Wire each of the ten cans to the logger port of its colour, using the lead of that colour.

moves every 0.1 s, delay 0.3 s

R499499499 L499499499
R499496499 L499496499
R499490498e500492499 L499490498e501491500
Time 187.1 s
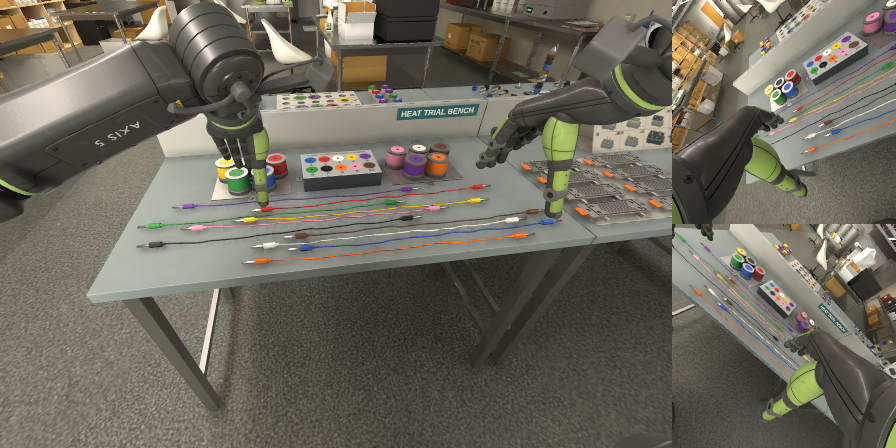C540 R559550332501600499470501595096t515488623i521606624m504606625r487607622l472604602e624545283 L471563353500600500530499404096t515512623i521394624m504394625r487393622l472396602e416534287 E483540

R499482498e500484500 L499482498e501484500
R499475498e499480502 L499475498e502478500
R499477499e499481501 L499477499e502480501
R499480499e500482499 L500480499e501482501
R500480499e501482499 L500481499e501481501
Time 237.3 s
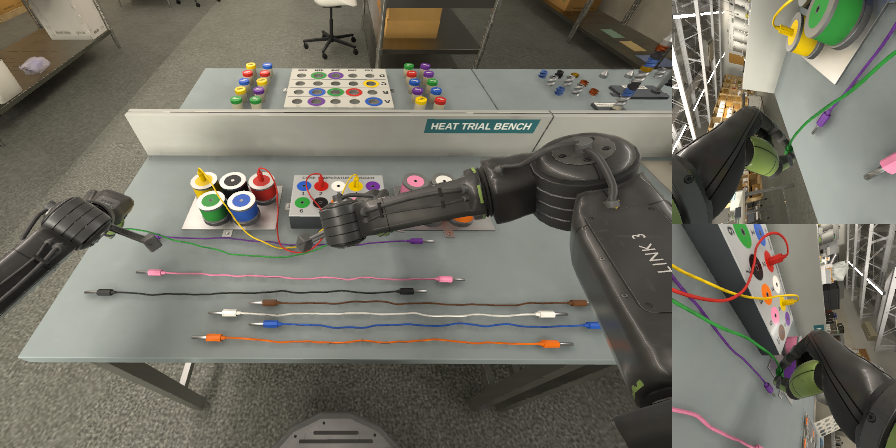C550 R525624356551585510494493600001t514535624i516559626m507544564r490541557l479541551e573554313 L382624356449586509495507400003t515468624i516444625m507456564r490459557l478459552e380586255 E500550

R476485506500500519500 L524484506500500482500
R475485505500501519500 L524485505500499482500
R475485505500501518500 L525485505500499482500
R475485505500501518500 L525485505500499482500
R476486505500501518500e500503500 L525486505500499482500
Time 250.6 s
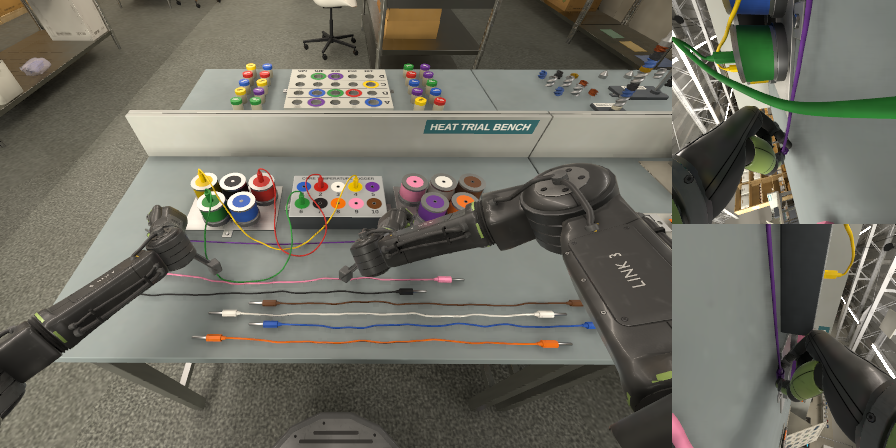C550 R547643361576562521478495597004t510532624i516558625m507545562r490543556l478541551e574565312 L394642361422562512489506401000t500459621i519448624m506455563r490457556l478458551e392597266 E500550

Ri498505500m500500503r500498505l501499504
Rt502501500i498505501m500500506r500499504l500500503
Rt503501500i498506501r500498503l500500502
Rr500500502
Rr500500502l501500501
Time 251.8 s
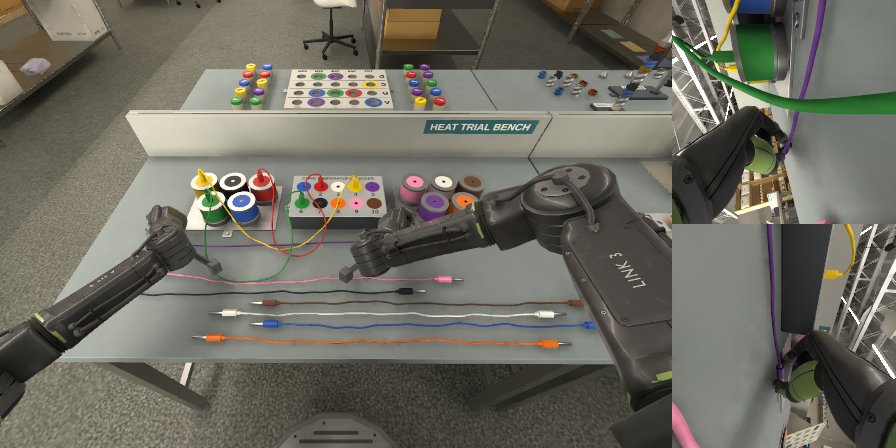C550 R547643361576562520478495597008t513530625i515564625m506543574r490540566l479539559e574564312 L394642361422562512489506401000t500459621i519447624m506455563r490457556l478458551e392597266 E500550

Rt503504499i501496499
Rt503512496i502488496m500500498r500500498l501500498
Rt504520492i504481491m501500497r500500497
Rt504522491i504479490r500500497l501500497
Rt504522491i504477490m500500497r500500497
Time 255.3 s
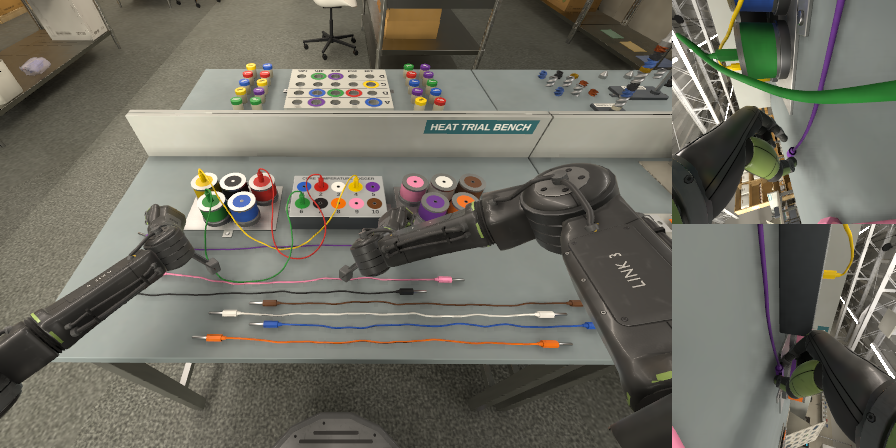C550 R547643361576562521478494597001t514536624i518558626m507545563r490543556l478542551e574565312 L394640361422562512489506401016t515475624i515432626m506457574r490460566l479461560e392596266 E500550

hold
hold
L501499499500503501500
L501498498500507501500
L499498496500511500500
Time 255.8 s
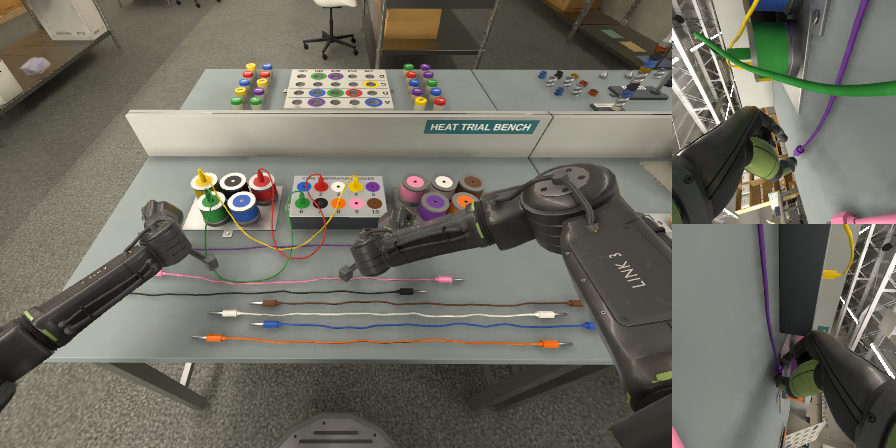C550 R547643361576562521478494597001t514536624i518558626m507545563r490543556l478542551e574565312 L394638361422562512489506401016t515475624i515432626m506457574r490460566l479461560e391596266 E500550

Rt506523491 L498499496500514500500
L499499496500512500500
L500499497500508500500
L501498499500504499500
hold
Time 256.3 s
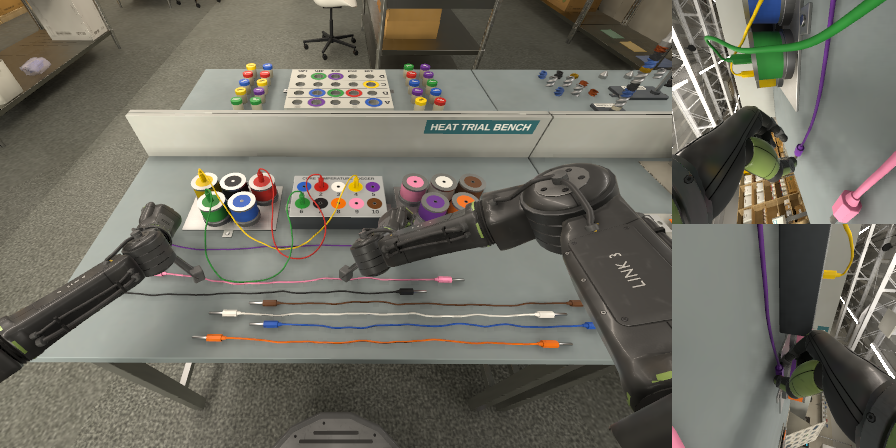C550 R547643361576562521478494597001t515536625i518558626m507545563r490543556l478542551e574565312 L393638360426561527470506405016t515475624i515432626m506457574r490460566l479461560e385591260 E500550

L501498499500500500500
hold
L500500499t500496500i500506500
L499505498500502501500
L498510497500505501500t500496500i500506500
L498511498500505501500t500496500i501506500
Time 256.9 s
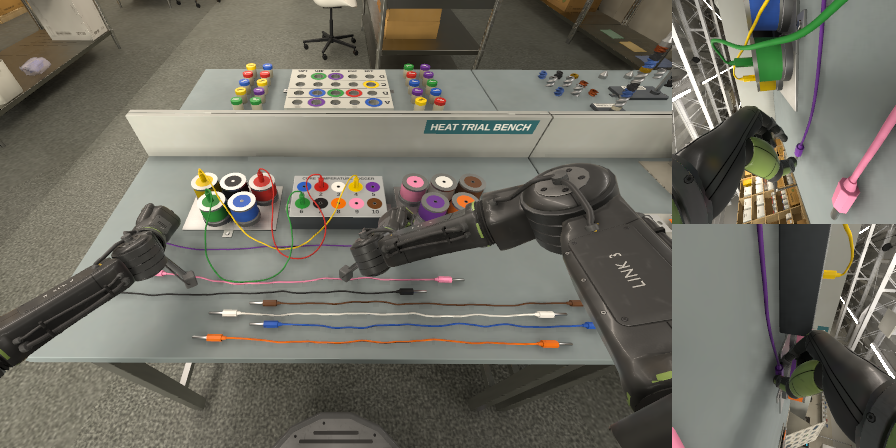C550 R547643361576562521478494597001t515536625i518558626m507545563r490543556l478542551e574565312 L393638360427562529467506406014t515474624i515433626m506457574r490460566l479461560e384590259 E500550

L500508499i501506500
L501504499500501500500t500496500i501506500
L501501499t500496500i500506500
Lt501499500i500503499
Lt502492498i502511496m500500499r500500499l500500499
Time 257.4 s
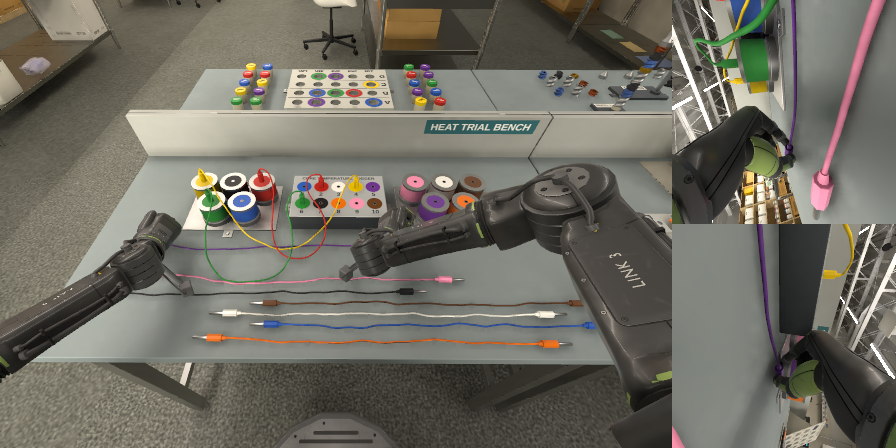C550 R547643361576562521478494597001t515536625i518558626m507545563r490543556l478542551e574565312 L393643360428561533462505408005t514469624i516441626m506457574r490460566l479461560e384590257 E500550

Lt503484494i503518492m500500497r500500497l500500497
Lt504479492i504522490
Lm500500497r500500497l501500497
Lt503479493m500500497r500500497
L501501499500500500500i503522491m500500497r500500497l501499498
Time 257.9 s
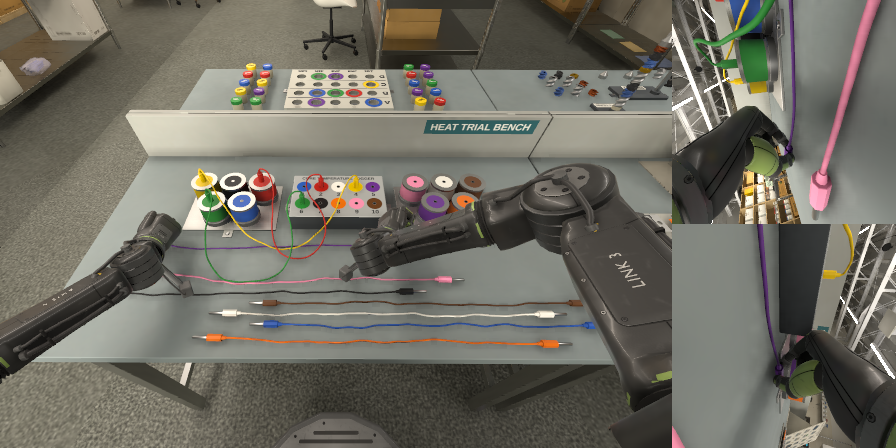C550 R547643361576562521478494597001t515536625i518558626m507545563r490543556l478542551e574565312 L392643360428561534461505408002t514467624i516444626m506456572r490460564l479461558e383590257 E500550

R501501498499500501500 L502500498m500500497r500500497l500500498
R502494498499500505500 L503493498499500498500
R504485499499501509500 L504484499499499496500t505479493i503522490m500500497r500499497l500500498
R507475501499501512500t505519493i501481493m500500499 L507474502499499494500t505482494i502518492m500500497l500499498
R509470501499501515500t504513496i499487496 L512471503499498491500t504488496i501512495m500500497r500499498l500499498
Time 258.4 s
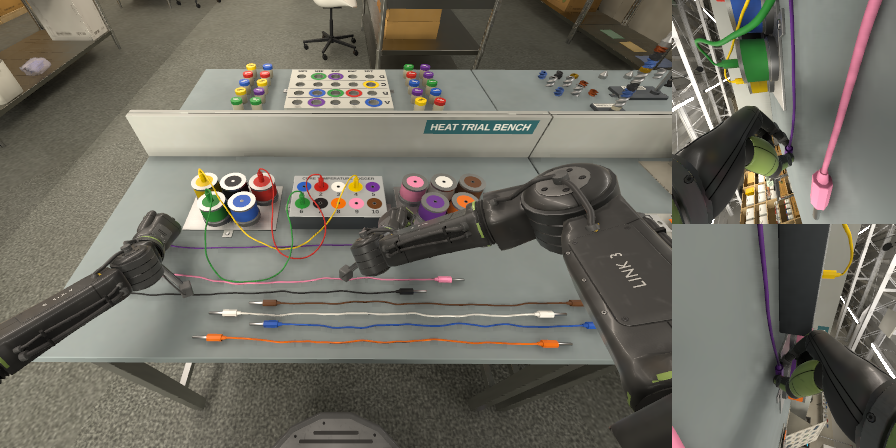C550 R547643361575563521478494597001t515536625i518558626m507545563r490543556l478542551e574564312 L393642359428561534461506408001t513467624i518444626m506456567r490460560l479460554e383590257 E500550

R511470502500501518500t504511497i499490497e537477488 L515470504499498490500t504490497i500509496m500499498r500499498
R513472503500502519500e537479485 L518473505498498490500i498510496l500499499
R513476503499502519500t501511496e535485483 L521478505498498490500m500499499r499499499e503496513
R511480502499501518500t500511496e532490481 L527482504498498490500r499498499l500499499e506499514
R509484501500501515500 L537483503498498488500e511505517
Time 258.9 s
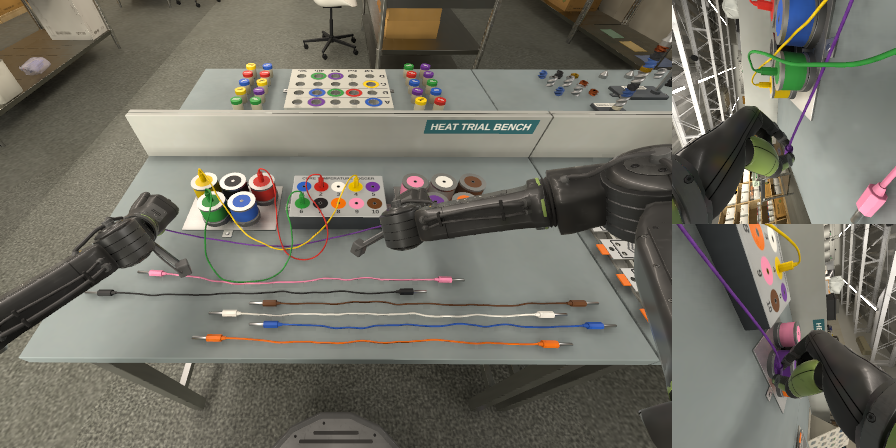C550 R551629362553583518483490598002t518535625i516559626m507545562r490543556l478542551e593552307 L399628361438573530466509407003t515468624i516444626m506456563r490458556l478459551e381585260 E500550

R507489501500501512500t499511497i502489496 L547485503498497486500e516511521
R506491501499501510500 L551486502498497486500
R506491500499501509500 L552488502498497486500t500490497
R505491500500501509500 L552489501498497486500
R505492500500501510500 L552489501498497485500
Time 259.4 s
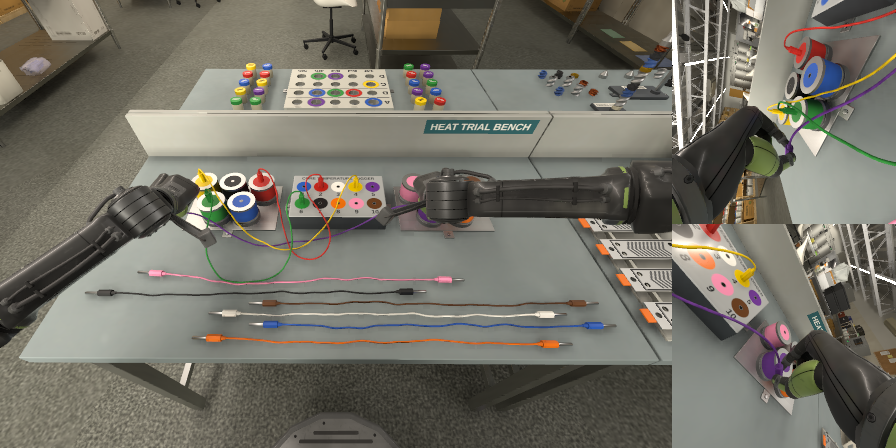C550 R554622363530594515488488599002t517535625i516559626m507545562r490543556l478542551e606549298 L421621363456587524473513405003t516468624i516444626m507455563r490457556l478458551e387588269 E500550

R506492500500501510500t499512496 L552489501498497485500
R506491500500500510500 L552490501497497486500
R506491500500500511500 L552490501497498486500t501489497i502512496e530508521
R506492500500501511500 L552489501498498485500t501490497i502511496e530506519
R506492500500501511500 L551490501498497485500e532507517
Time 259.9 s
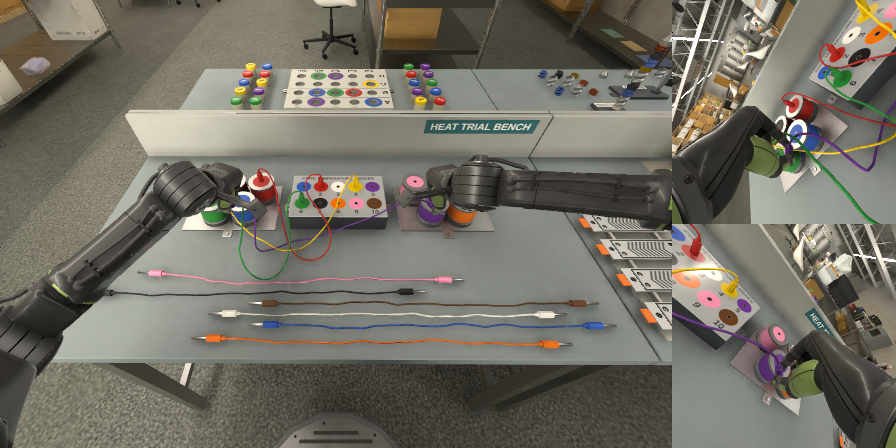C550 R556618364515598515492487599002t515535625i516559626m507545562r490543556l478542551e612549293 L447617364478596519481515403003t515468624i516444626m507455563r490457556l478458551e399594279 E500550

R505492500500501510500 L551491500498497485500t501488497i502513495e534508516
R505493501499501510500 L551490500498497486500t501490497i502511496
R504493501499501510500 L551490501498497486500t501489497i502512496
R504493501500501510500 L550490502498497485500t501490497i502511496
R504494501500500509500 L549492504498497485500e534501510
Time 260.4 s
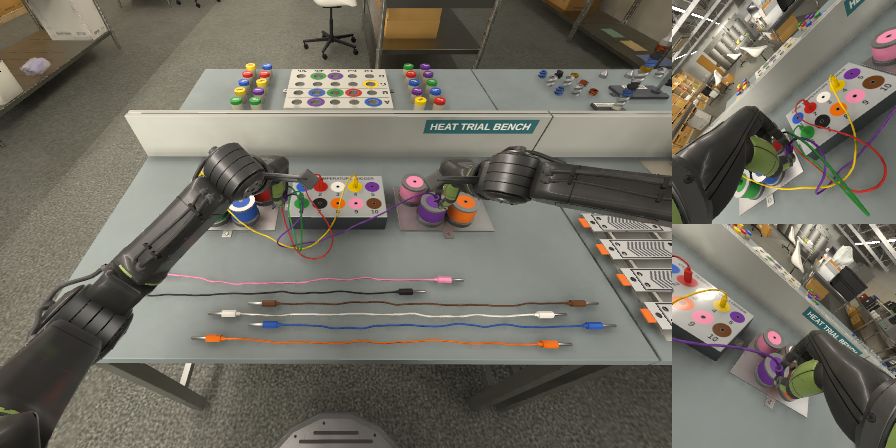C550 R558614364493599513497486599002t514535625i516559626m507545562r490543556l478542551e619549285 L479611365506599513491514401003t515468624i516444626m507455563r490457556l478458551e420599290 E500550

R504494502500501510500 L546492510498497485500e526492513
R504494504500501512500 L541493515498497485500e524490513
R505495506499501515500 L534495521498498486500t501488497
R506495509499501518500 L529496526498498486500t501486496i502513495
R506496512500501519500e502500498 L525497534498497485500t502484495i503516494
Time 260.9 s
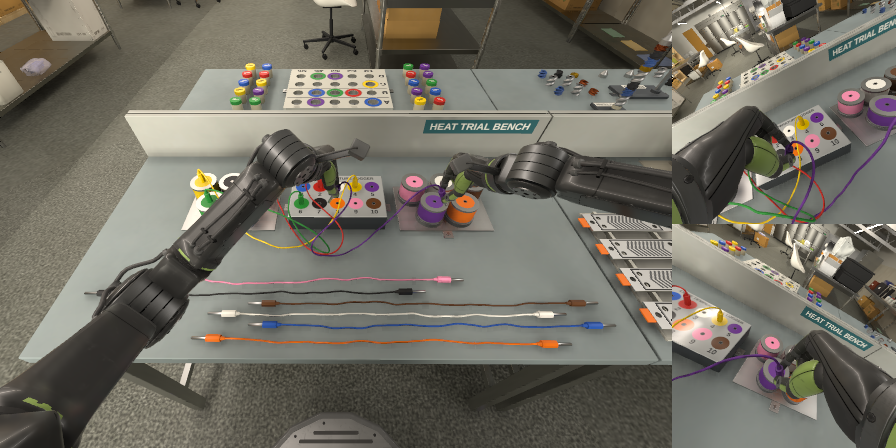C550 R560611366474596513501487599002t514535625i516559626m507545562r490543556l478542551e622550280 L506607370532594510501510401004t515469624i516445625m507455563r490457556l478458551e436598297 E500550

R505499514500501518500 L523501540498497485500t502482494i503518493
R504503516500502515500 L519509540499497486500t503480493i503519491
R503506515500502512500 L515516534499497488500t504478492i503521490e518482510
R501506511500501508500 L507520522500498493500e506485509
R500506506 L499519511501499497500e500492505
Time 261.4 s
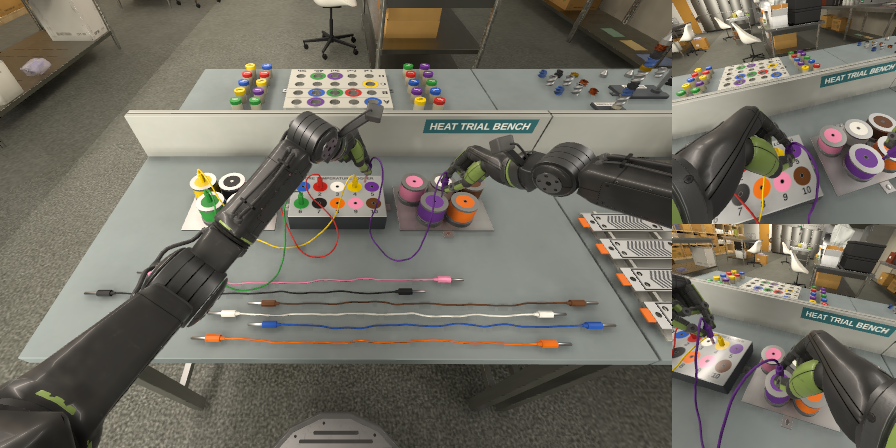C550 R561610373447584512506490599002t514535625i516559626m507545562r490543556l478542551e623550279 L520607386553584508506505400003t514468624i517445626m507455563r490457556l478458551e448594301 E500550

R499504501 L496513503e499497502
Lt504481494i503518493
Lt503487497i502511496
Lt503490498i502510497
hold
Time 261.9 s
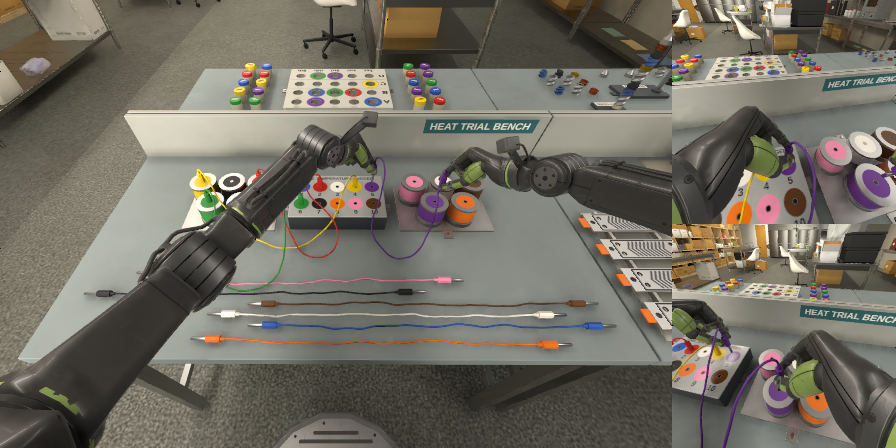C550 R562614377439578513509491599002t514535625i516559626m507545562r490543556l478542551e621554281 L524616395561579508509504400003t514468624i516445625m507455563r490457556l478458551e452588304 E500550

Lt503489497
R497498499 L498499499
R496497498 L497499499
R496497498
hold
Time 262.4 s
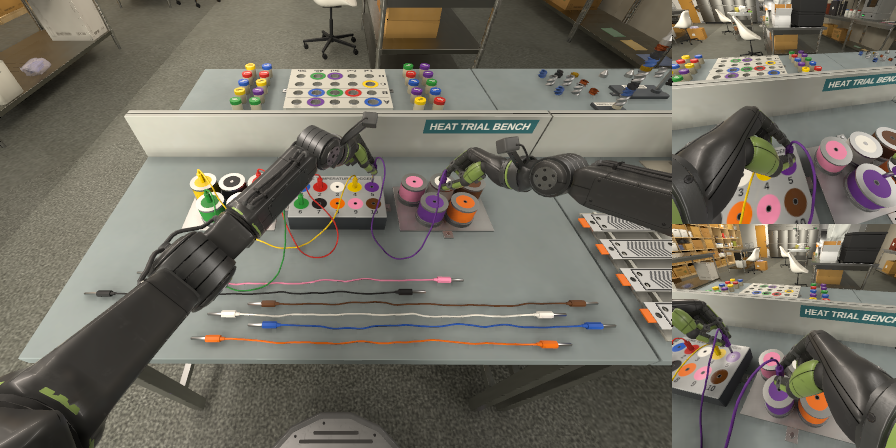C550 R562614377439578513509491599002t514535625i516559626m507545562r490543556l478542551e621554282 L523616395561579508509504400004t515468625i517445626m507455563r490457556l478458551e452588304 E500550

hold
hold
R499502499497500501500 L499501498498499499500
R499505499494500502500 L500504498497499499500e501495503
R499508498496500502500 L500506499498500499500e500494503
R499511498 L499505500e500496502
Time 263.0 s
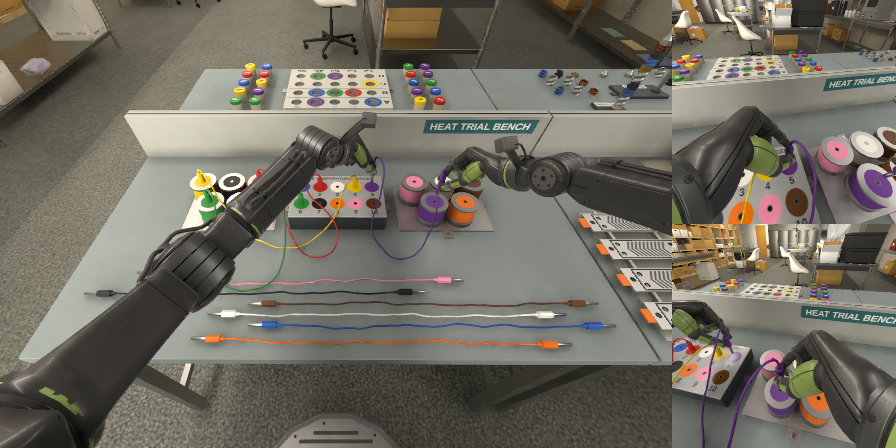C550 R561614377439578512509491599002t514535625i516559626m507545562r490543556l478542551e621554282 L523616395561579508509503400004t515468625i517444626m507455563r490457556l478458551e452589304 E500550

R499508499 L498503499
R499505499 L498503498
R499503499 L499503498
R498504498 L499504499
hold
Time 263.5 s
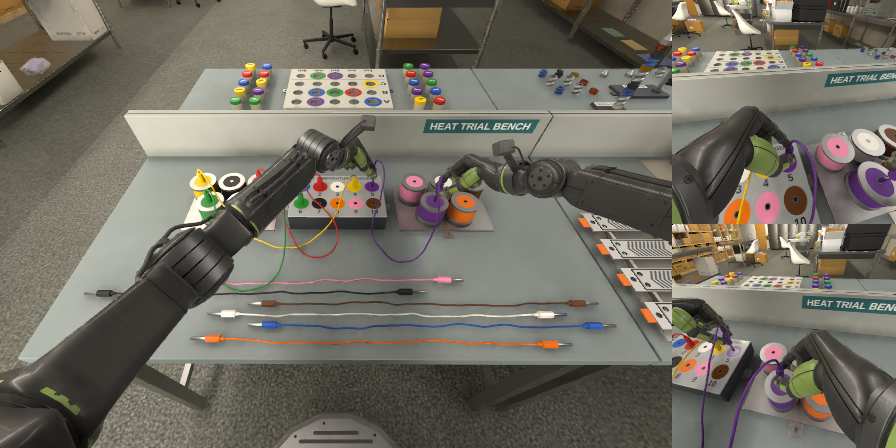C550 R562618377437577508509496600002t514535625i516559626m507545562r490543556l478542551e620557283 L523619395562578506510501400004t515468625i517444626m507455563r490457556l478458551e451587304 E500550

R499500499499500500500 L499500498
hold
hold
R498502498t502513496i502488496 L499503499t502488496i501512495
R498507498t502515495i502486495 L499507499t502486496i502514494
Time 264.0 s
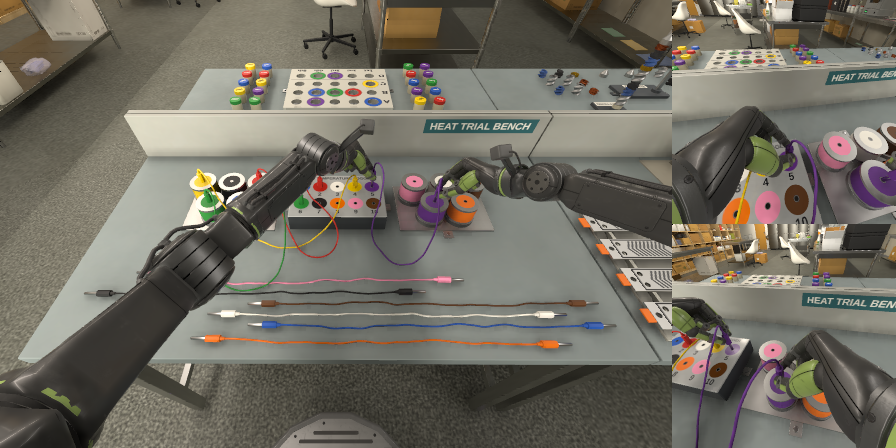C550 R562620377437577508509497600002t514535625i516559626m507545562r490543556l478542551e619559283 L523621395562578506510501400004t515468625i517444626m507455563r490457556l478458551e451588304 E500550

R499510499 L500510498
R499512498t502518494i503483493 L499512498t502484495i503515494e502499500
R499508499t502521493i504480492 Lt502481494i503518493
Rt502524491i504477490 Lt501478492i503520491
Rt502526489i503475488 L499504499t501475491i502524489
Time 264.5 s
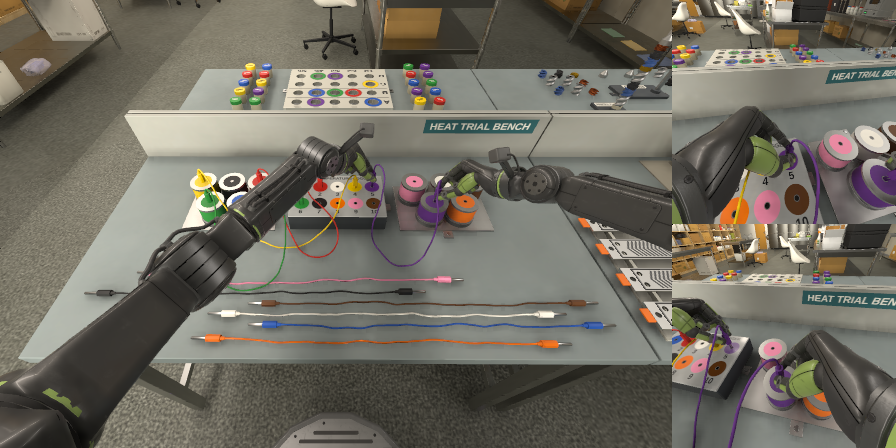C550 R562623377437577508509497600001t514535624i516558626m507545562r490543556l478542551e619561284 L524623395562578507509501400003t516468625i517445625m507455563r490457556l478458551e452588305 E500550

Rt502529487i503472486 Lt501472489i502527486
Rt503530487i505471486 Lt503470487i505529484
Rt502523491i504478491 Li505529485
R498501498t501508498i501492498 L499502498t502478492i504519491m500500502r500501502l500501501
R497497498t500499500i499501500 L499499498t500495498i500501498m500501504r500502506l501501503
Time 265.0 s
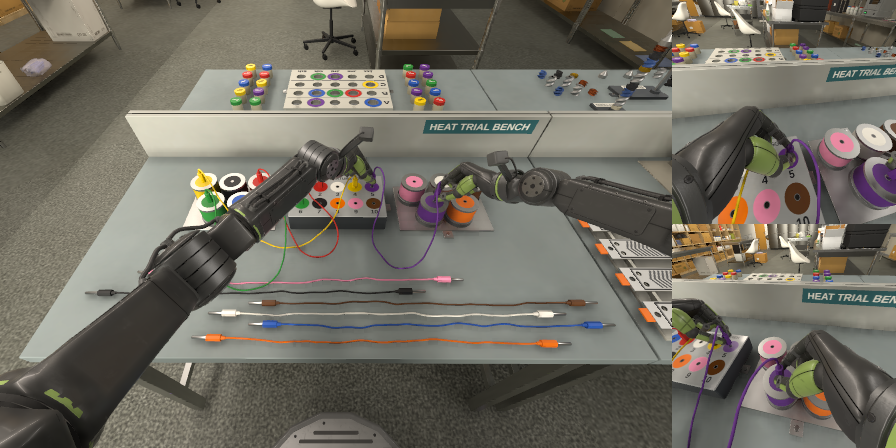C550 R562624378437577508509497600001t514536624i516558625m507545562r490543556l478542551e619561284 L524625396562578507510501400003t516468624i517445626m507455563r490457556l478458551e452588305 E500550

R497495498t500496500i499503500 L499497498t500506500i499488500m500501509r500501506l501502507
R497492498t500495500i499504499 L499494498t500508500i499487500m500501505r500501504l501501505
R494486498t501490499i499509499m500499505r500498504l500498504e500489502 L503489498t500508500i499487500r500500503
R490483498t501493500i499507500m500499504l500499503 L509486498t500504500i500495500m500500502r500500503l500500502e505489505
R484486496m500499507r500498507l501498506 L515487495t500501500e506487506
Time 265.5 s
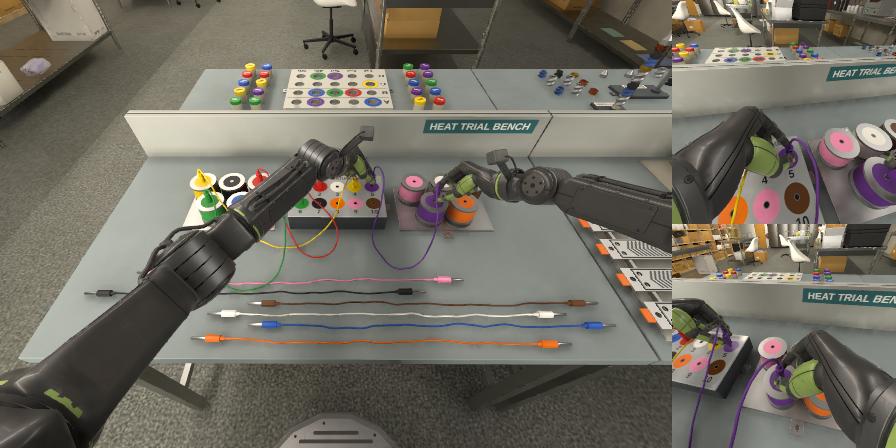C550 R561623377437577507509497600005t514533625i516561626m507545562r490543556l478542551e619560283 L523624395562579506510500400007t515470624i516439625m507456569r490458561l479460556e451588304 E500550

R481491493m500500503r500500504l501499504 L517492492i500502500r500500502l500500502e507490505
R481496492m500500502r500500504l500500503 L517497490m500500502r500501501e506493503
R484500492m500500502l500500502 L514500490r500501501e504494502
R489506493r500500502e498505502 L508505493m500500502r500501501e503496501
R495511496m499500503e499512501 L502510496e503499500
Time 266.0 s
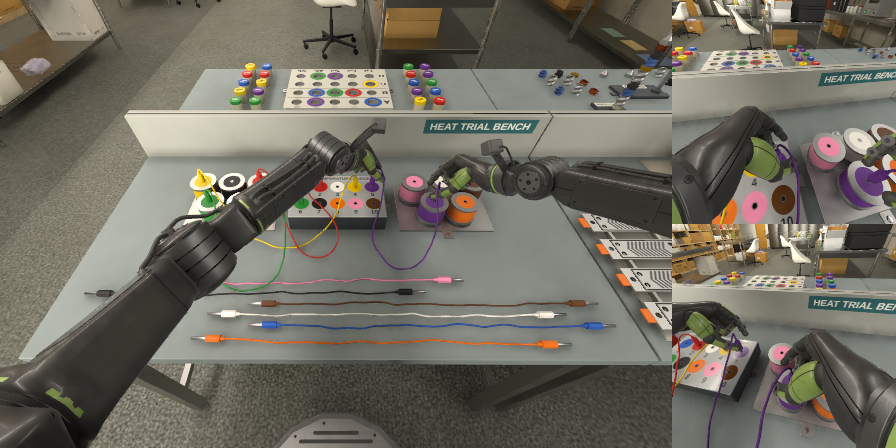C550 R555617375437578508509497600016t515525625i515569626m507544569r490541563l478539557e618551286 L530620393562579506510501400017t515475624i515431625m507456572r490459565l478461559e453584306 E500550

R498515497m499500504r500499501l501500501 L500514497m499500501e503499500
R499517498r500499501 L498518498m499500502e503498501
R499521497m500500505 L497520498e502499500
R499525496m500501505r500500501 L496524498e502502499
R498525496m500501505 L496526498e502504498
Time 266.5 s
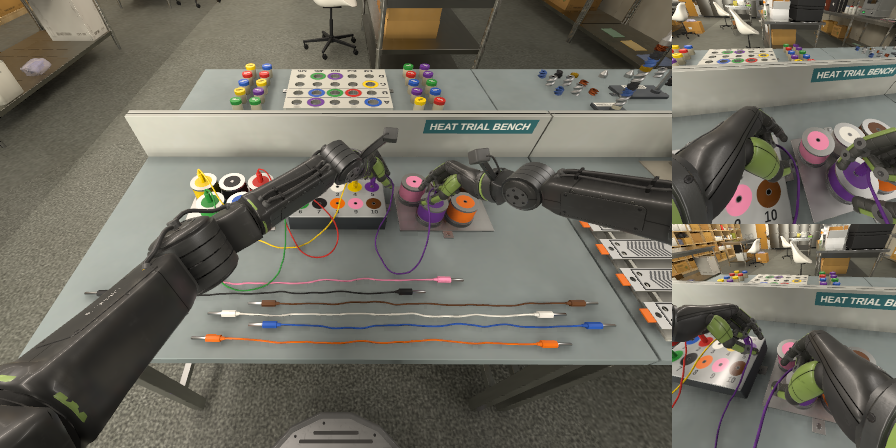C550 R551621374437577508509497600016t515525625i515569626m506543571r490541565l478539559e617554287 L534623391562578507509501400016t515475624i515432625m506457573r490460566l478460559e454583307 E500550

R498522496m500502504r500500501 L498523498e502504498
hold
R497521495496500501500 Ll501501501
Rm500503503 L498519499t500499500m501500502
R497521495r500500502 Lr501500500
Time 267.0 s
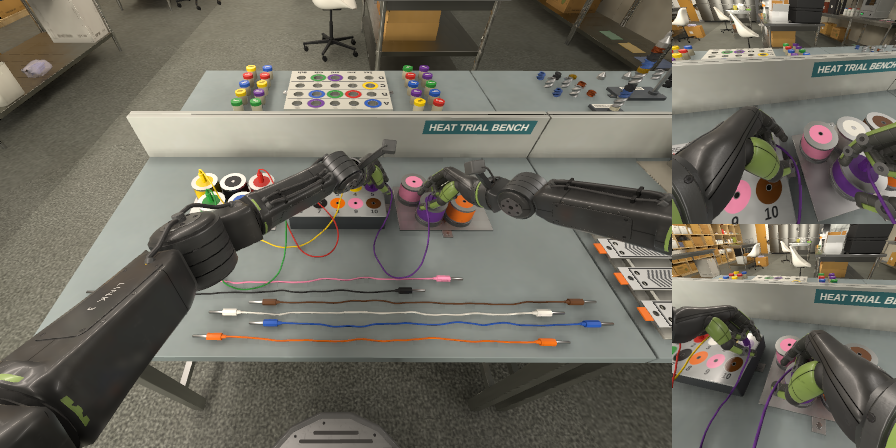C549 R552625376438578511509493599015t515525625i515569626m506542574r490540565l479539560e617558290 L534628393561579509509504400016t515475624i515432625m506456574r490460566l478460559e455581310 E500550

R498519495 L497516499496499499500
R499507495495500499500r501500502 L495503499496499502500
R501493495495500494500 L492488498497499506500
R503479494497499490500m501502503 L486473496498499509500t500501500
R504471490498499487500m501501501r500500499 L478465492499499511500r499500500
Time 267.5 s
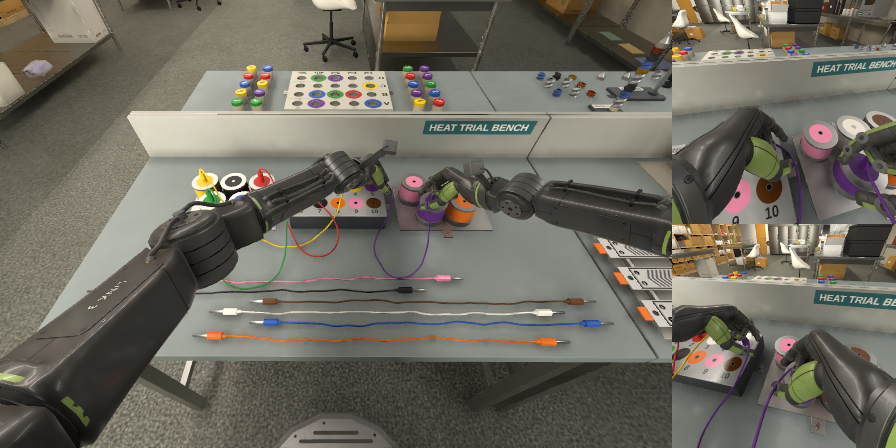C549 R553625376439579511509493599016t515525625i515569626m506543574r490540566l479539560e617558289 L534627392560580507508503400015t515474624i515432625m506456575r491459566l479461560e454580310 E500550

R501477487499499487500 L469470484500501513500m500500499e471479507
R499488487500500488500m500500499r499500499 L459483480501501516500
R498497489500500489500m500499498 L453495479500501517500m500500499
R498500491500500489500e498495503 L453502479499501516500
R498504490500499489500e498493504 L453505479499501516500
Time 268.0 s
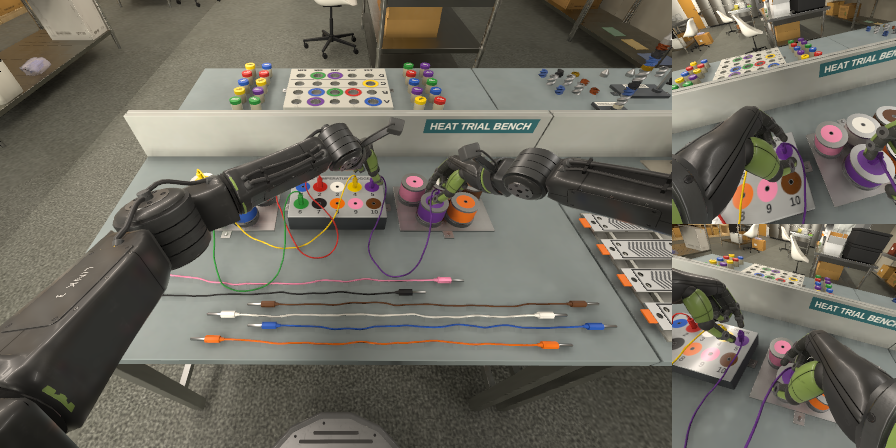C550 R555616370458590508507495600017t515525625i515569626m507545577r491540566l479539560e619551284 L522616386541591506508503400016t515475624i515432625m507456575r490460566l479461560e440571311 E500550

R498505488500499488500m500499499e496496505 L453505479500501516500
R498505486499500487500i500499500 L452505478500501516500
R498505485500500487500 L452504478500501516500e471491492
R498506485500499486500 L453505479500501516500e474491492
R497507485500499485500 L453506479500501516500e476493491
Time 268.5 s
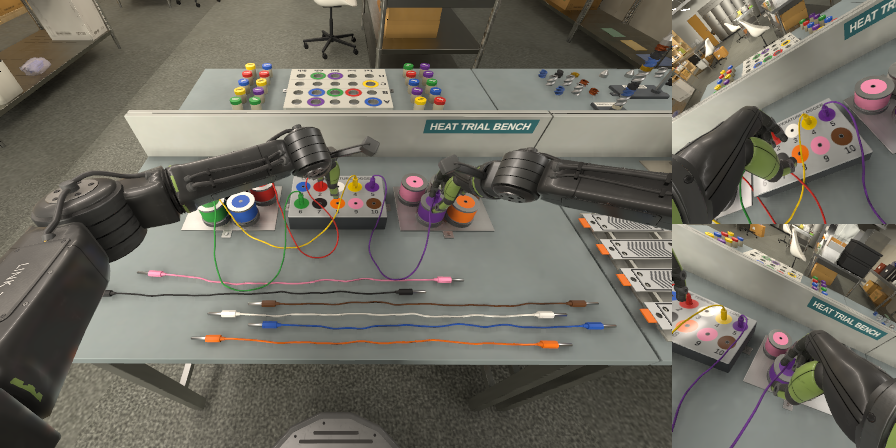C550 R555618365478597508505493600016t515525625i515569626m507544575r490540566l479539560e618549285 L496618375512599506505506400016t515475624i515432625m507456575r490460566l479461560e422567308 E500550

R497508485500500485500 L453507479499501516500e476496489
R497508484499500484500 L454508479499501516500e478496489
R497508483499499483500 L454510479500501517500e480496489
R497508482500499482500 L454510479500500517500e480496488
R498509482500499481500 L456510480500500516500
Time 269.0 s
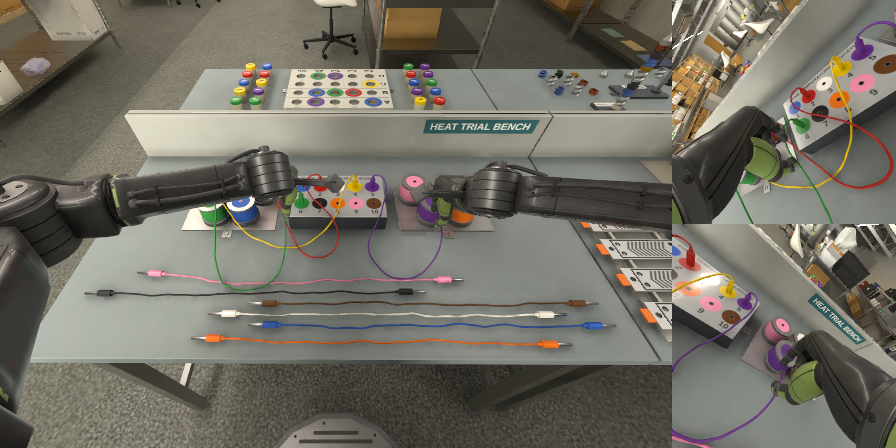C550 R556622357505600508502492600016t515525625i515568626m507544575r490540566l479539560e614549290 L469621363483598506502507400016t515475624i515432625m507456575r490460566l479461560e407564302 E500550

R498510482500499481500 L457511480500501516500
R498510482500500482500 L458511480500501516500
R497510482500500482500 L458511480500500516500
R498509483500499482500 L456512480500500517500e486498488
R499509483500499483500 L455512480500501517500
